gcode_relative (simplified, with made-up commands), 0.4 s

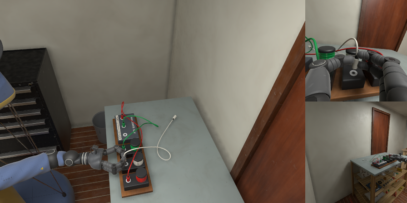R 225 -735 105, 48 -88 -1, -87 -48 8, 6, tips 0 -16 158, 15 11 160, -15 14 160. Base. Camera -281 -1120 1056, 66 33 -67, 47 -88 3

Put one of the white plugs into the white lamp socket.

G91 G1 X2.2 Y-0.7 Z-6.2 A-0.1 B0.4 C0.0 S0.0
